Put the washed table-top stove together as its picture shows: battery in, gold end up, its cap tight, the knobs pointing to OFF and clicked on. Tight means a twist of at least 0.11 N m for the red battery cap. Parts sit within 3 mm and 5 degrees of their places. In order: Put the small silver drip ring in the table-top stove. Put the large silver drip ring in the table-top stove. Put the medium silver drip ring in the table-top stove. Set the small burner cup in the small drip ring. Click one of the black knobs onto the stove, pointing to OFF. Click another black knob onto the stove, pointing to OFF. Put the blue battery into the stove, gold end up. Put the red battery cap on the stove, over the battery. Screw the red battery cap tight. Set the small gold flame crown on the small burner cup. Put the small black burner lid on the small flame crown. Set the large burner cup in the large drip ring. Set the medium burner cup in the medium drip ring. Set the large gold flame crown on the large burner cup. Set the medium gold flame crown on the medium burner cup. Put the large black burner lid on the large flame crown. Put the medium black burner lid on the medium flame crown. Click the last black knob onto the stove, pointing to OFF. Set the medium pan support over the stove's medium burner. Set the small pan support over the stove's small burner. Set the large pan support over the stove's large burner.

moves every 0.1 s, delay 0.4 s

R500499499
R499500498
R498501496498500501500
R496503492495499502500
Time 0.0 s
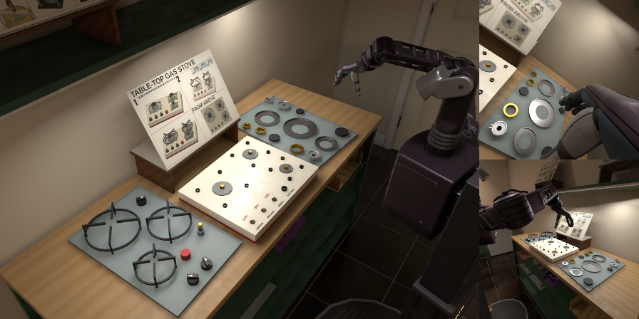C540 R592683573500600500435500576081t513490603i518589604m503590605r489590602l476588586e673658551

R495504489492498503500
R493505484489498505500e503501499
R491506479486498507500e502501499
R489505475482499508500e503501499
R488503472478499509500e502504500
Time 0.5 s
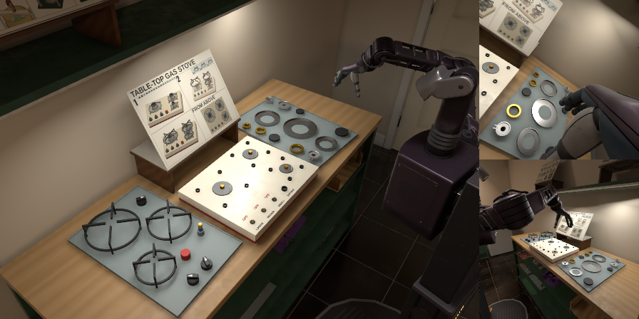C540 R591684571499600496435502576081t513490603i518589604m503590605r489590602l476588586e673658551

R487500469475500510500e502504500
R486496467472501512500e504503499
R485491467468503513500e505504499
R485485468465505513500e505505499
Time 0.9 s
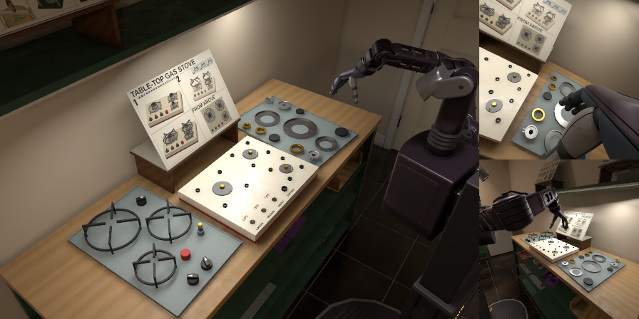C540 R587686562490596475432512572081t513490603i518589604m503590605r489590602l476588586e673658551

R485479473462507513500e505505499
R485472479459510513500e505506499
R486468488457513512500e505507499
R486466498454515512500e507505498
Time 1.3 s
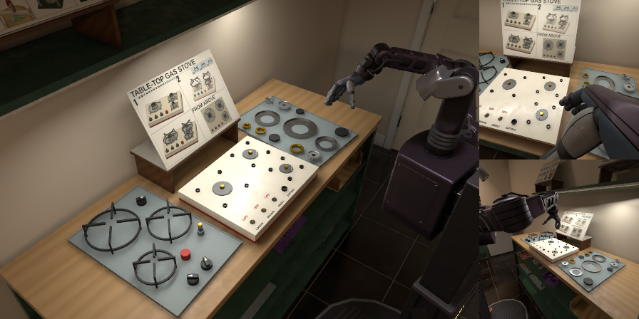C540 R581684547474574438430529565081t513490603i518589604m503590605r489590602l476588586e675660551

R487466509452518510500e506504498
R489469522450520508500e507506498
R492476534449522506500e507507498
R494485545447524504500e506506498
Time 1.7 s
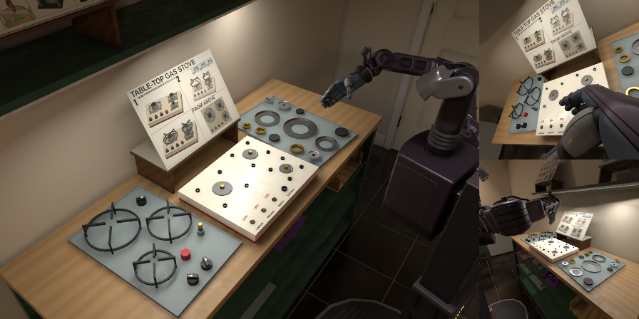C540 R574671538454522414431552550081t513490603i518589604m503590605r489590602l476588586e676662551

R498497552447524502500e506507498
R503511556447525499500e506508498
R507525556447525497500e508505497
R512538551447525495500
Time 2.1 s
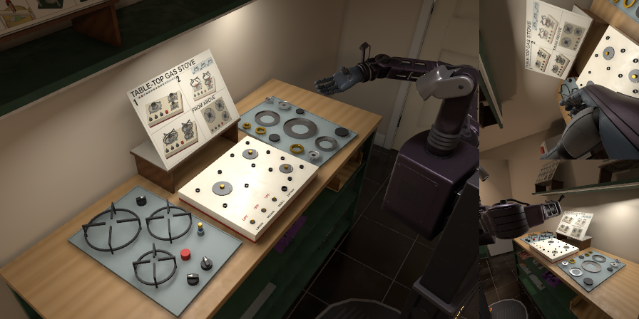C540 R568656548432457440434572524081t513490603i518589604m503590605r489590602l476588586e679664550

R516548544448524493500
R522555538447525492500e506503497
R529558532448526492500e508503496
R537556526448527492500e510503495
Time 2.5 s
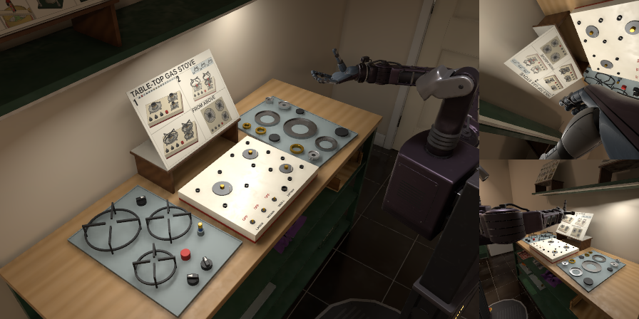C540 R569659574423439515437576485081t513490603i518589604m503590605r489590602l476588586e681666549

R544550521448529493500e510499494
R548543513449530495500
R549535505451531497500
R545528495454529498500
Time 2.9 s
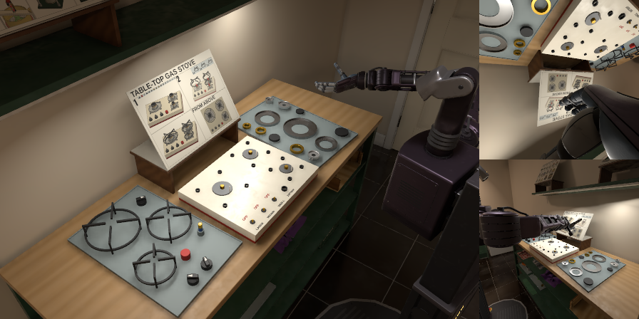C540 R579684594436485576433558455081t513490603i518589604m503590605r489590602l476588586e684668548

R539521487457526499500e508498494
R532514482460523499500e507497495
R525509480465519500500e505498496
R520505480469515501500
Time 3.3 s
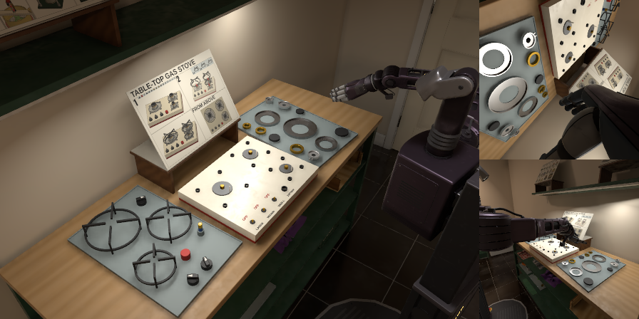C540 R601706601475554581415527455081t513490603i518589604m503590605r489590602l476588586e689669545

R515500481474512501500
R511498483478510501500
R508497486483508500500
R505498490488505500500
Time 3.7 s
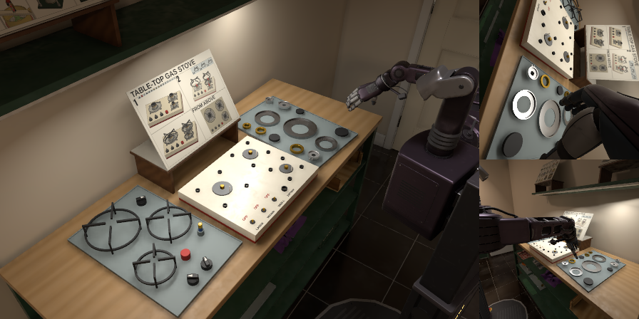C540 R617715593498592540403507478081t513490603i518589604m503590605r489590602l476588586e692668543

R502498494493503500500
R501499497497501500500
hold
R499499499500500500500
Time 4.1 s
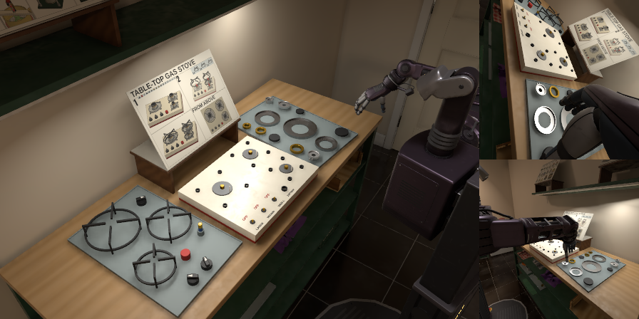C540 R623715585500600507400501492081t513490603i518589604m503590605r489590602l476588586e694669541

hold
hold
Rm500498500
Ri498500500m500483498r500489501l500497502
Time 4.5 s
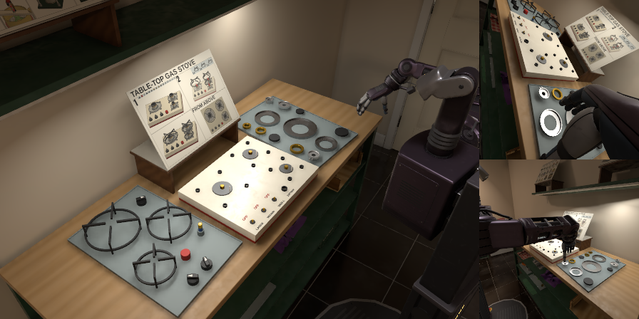C540 R624715583500600500400500494081t513490603i518589604m503590605r489590602l476588586e695670541

Ri496500500m500460486r500467495l501480506
Ri496500500m501452466r501448474l505453495
Ri497500500m502465461r502455458l506448471
Rm502485470r502476459l504465461
Rr501495476l501489468
hold
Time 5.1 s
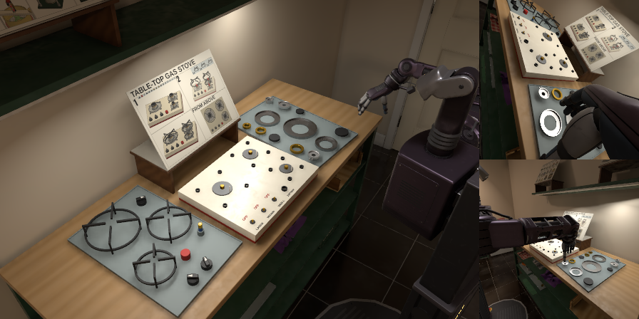C540 R624715583500600500400500494078t513490603i516589604m503572603r489578603l476583588e695669541

R500500499l500501496
R500503499r500500499l501500499e500502500
R499510499l500501499e500509500
R499517499e500516500
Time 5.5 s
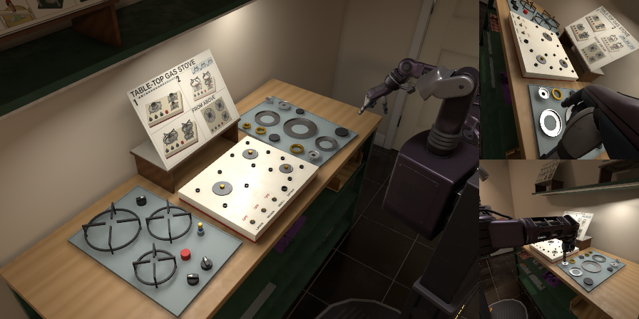C540 R624714583500600500400500494061t513489603i513589604m505537564r492534558l482532555e695669541

R499519499l500500499e500518500
R499515499e500517500
R499507499l501500500e500511500
hold
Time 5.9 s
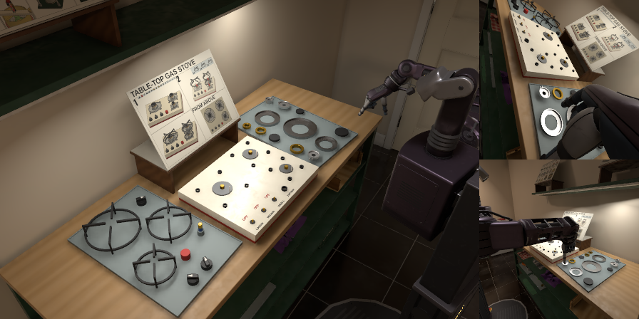C540 R624717583500600500400500494061t513489603i513589604m505537563r492534556l482532551e695671541

hold
hold
R500500499
R499501500t500504501i500496501
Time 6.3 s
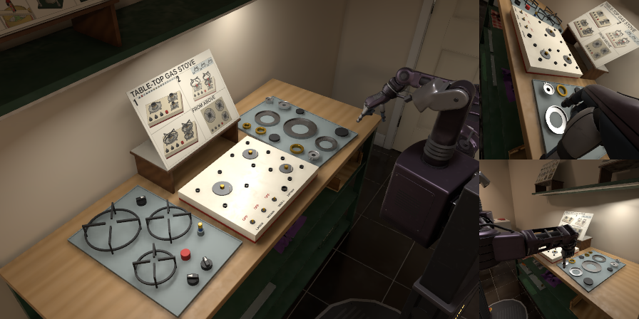C540 R624723583500600500400500494061t513489603i513589604m505537563r492534556l482533550e695678541

R494506503500499500500t500510499i499490498
R488514508500497500500t500511497i500488495
R479525515500496500500t500513490i500486487
R472535522500495500500t500512487i500489488
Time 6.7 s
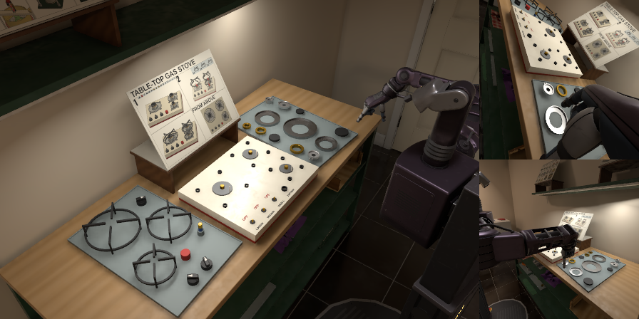C540 R624723583500600500400500494061t513489603i513589604m505537563r492534556l482533550e695678541

R469539525500494500500t500511490i500490492
R468538524501494500500t501511494i501490497
R469539523501494500500t501510498i502488500
R471539522501494500500t501512499i501488500
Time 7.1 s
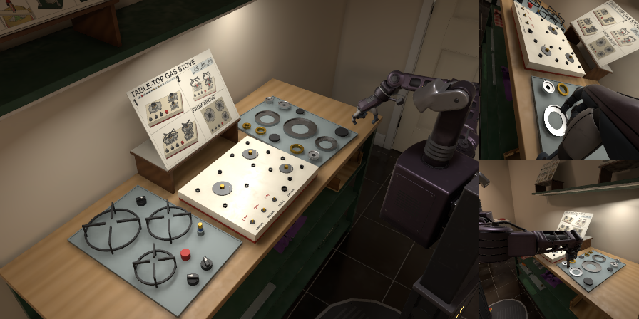C540 R617731588500600500401500490038t513504599i513572596m505537563r492534556l482533550e688677546

R479533515501496500500i501495500
R488525507501498500500i500496500e474525501
R496513502t500504500e490517499
R500504500t500496499i501494498m500500499r500500499l500500499
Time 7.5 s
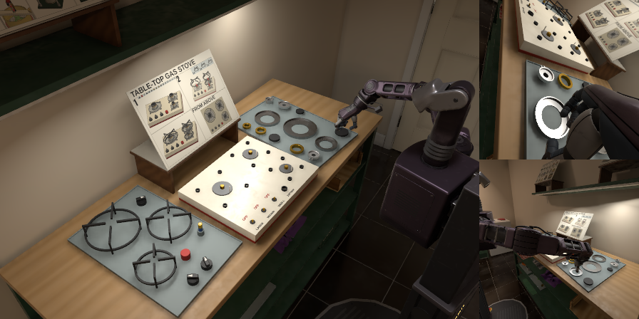C540 R604749599500600499402500480019t514517591i514559592m505537563r492534556l482533550e666683555

Rt500496500i500499500m499500500l500500499
Rt500500499i500498499l500500499
Rt501509497i501493497m500500498r500500498l500500499
Rt501504501i500501501m501500500r500500501l500500501
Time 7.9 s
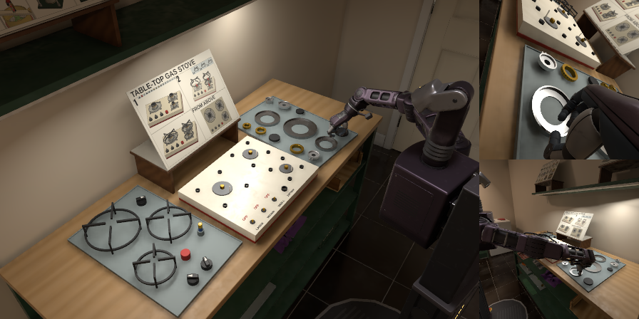C540 R599758603500600499403500477008t514525590i515554592m505537562r492534556l482533550e652693557

R500498498t500504499i500497499m500500499r500500499l501500500
Rt500498502i499505502m500500502r500500501l500500501
R500498498
Rm500500501
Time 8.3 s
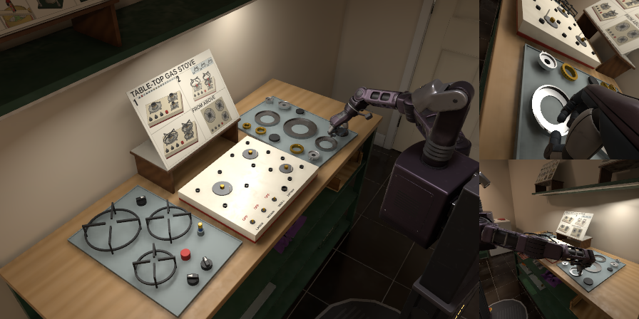C540 R599758603500600500403500477004t515526589i516549590m505537561r492534554l482533549e652693557

hold
hold
R499506499
R499512500500500501500
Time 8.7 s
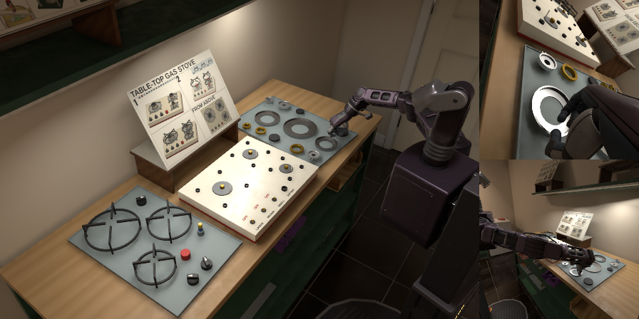C540 R599758602500600500403500477006t515526590i515553591m505537563r492534555l482533550e653693557

R499516500
R499517499
R500512499
R500506499
R500502499
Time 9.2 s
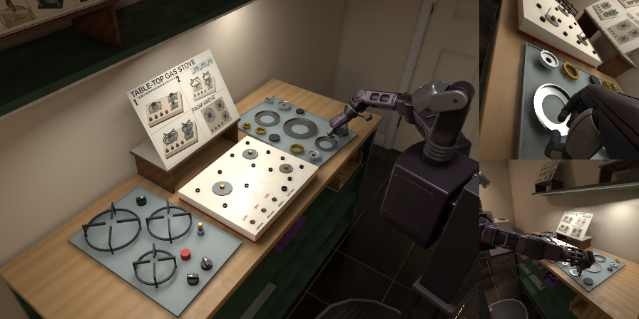C540 R599760603500600500403500477007t515526591i515553591m505537562r492534555l482533550e651695556

hold
Ri500501501
Rt500506500i500496501
hold
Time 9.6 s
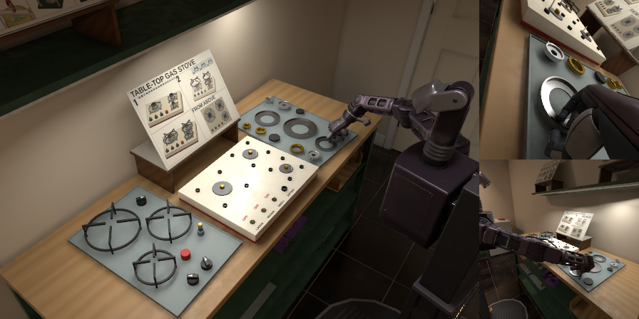C540 R599766603499600500403499477006t515526591i515553591m505537562r492534555l482533550e648699556

Rt500505500
Ri501496501
Rt500502500i501496501
hold
Rt500499500i500496501
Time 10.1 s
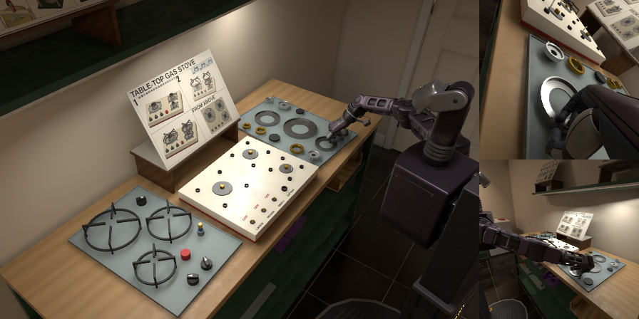C540 R598766603499600500403499477001t515529591i515550591m505537562r492534555l482533550e648699556

Rt500501499i500499500
Rt500505497i500496498m500500498r500500499l501500499
Rt501509494i501494495m500500497r500500497l501500498
Rt501509494i501493495
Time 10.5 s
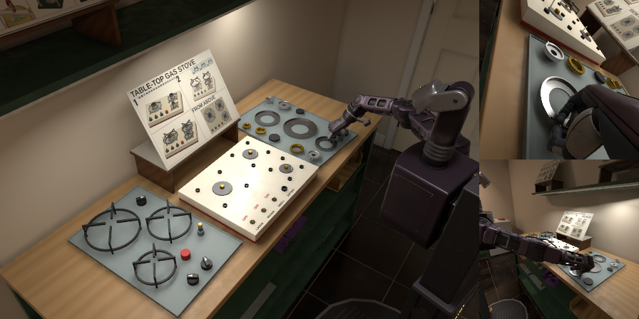C540 R598766603499600500403499477000t515531591i516545591m505537562r492534555l482533550e648699556

Rt502510495i502492495m500500497l501500498
Ri502492496m500500497r500500498l500500498
Rr500500498
Rm500500497r500500498l500500498
hold
Rm500500498r500500498l500501498
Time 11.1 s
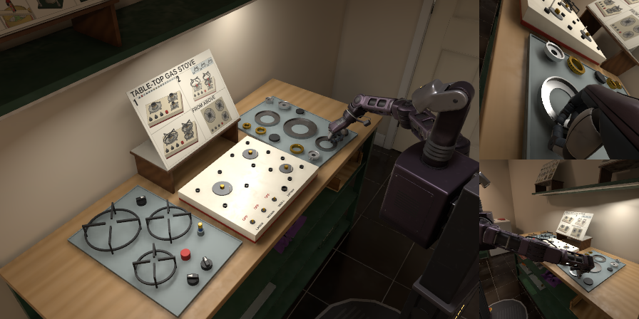C540 R599766603499600500403499477000t514533590i516544590m505537559r492534553l483533548e648699556

R500500498m500500498r500500498
R500493498
R500484498
R497471496t501506497i501494497m500501498r500501499l500501499
R493463491501499500500t501503498i501497498
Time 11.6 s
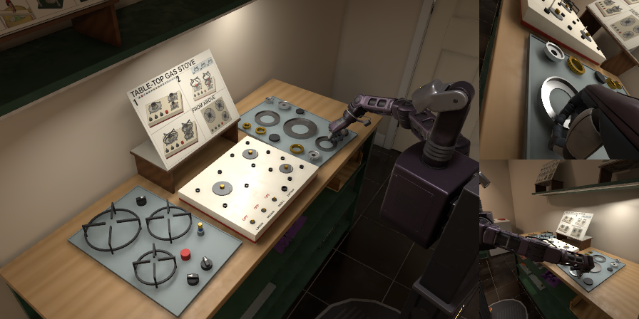C540 R599766603499600500403499477000t514533590i516544591m505537555r492534550l482533545e648699556

R483466480500498500500m500501499
R472473470500497500500i501496497r500501499
R465480464500496500500t501505498i501495497
R462484460500496500500t501506497i501494496
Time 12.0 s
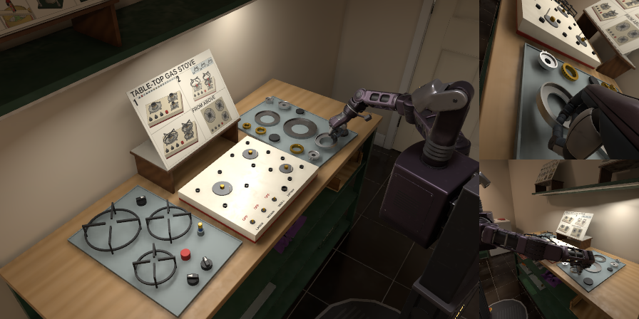C540 R598757602500600500403500477000t514533590i516544591m505537553r492534548l482534544e652695556

R463486460500496500500t501507497i501493496r499501499e490487502
R463486459499496501500t501506497i501494496e485488503
R463486460499496501500i501493496e482488501
R462487460500496500500t501503499i501496498l500500499
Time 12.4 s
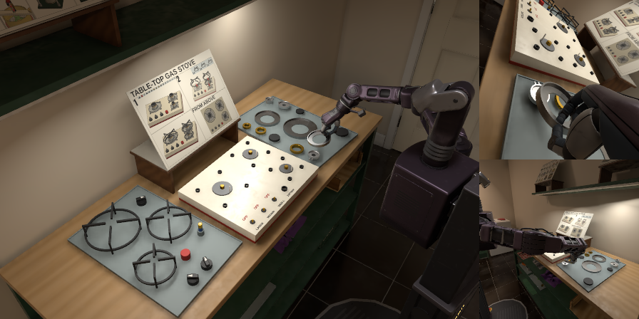C540 R585747589500600501404500472000t515533590i516544591m505538553r492535548l482535543e657687557

R462488459500496500500t500504498i499495497
R463492460500496501500t500503499i499497498
R468500465500496501500e474496498
R475507473500497500500l500500501e477498497
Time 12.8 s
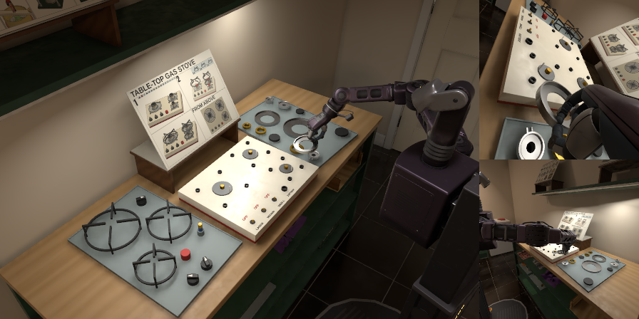C540 R569741572500600500406500467000t515533590i518544591m505538553r491536547l482535543e651681557

R485511483t501504498i501495497
R493511491t501503498i500496497
R498507496r500500501l501500500
Rm500500501
